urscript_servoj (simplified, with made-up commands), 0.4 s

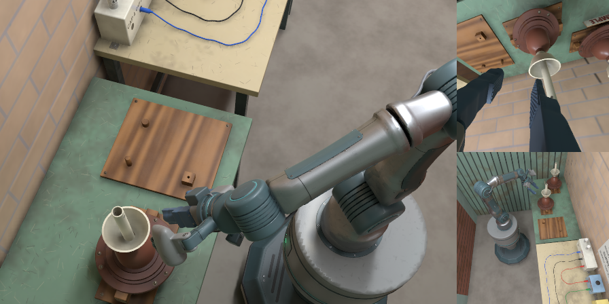R joints -40 -13 122 141 -49 -84, 428 183 1086, 63 -8 -77, 48 82 30, 48. Torso joints 35. Camera 270 490 2063, 8 -43 -90, -97 -24 3
servoj([-0.6983, -0.2251, 2.1331, 2.4687, -0.8469, -1.4608])
rq_move(118)
set_torso([0.035])

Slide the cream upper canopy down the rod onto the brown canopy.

halt
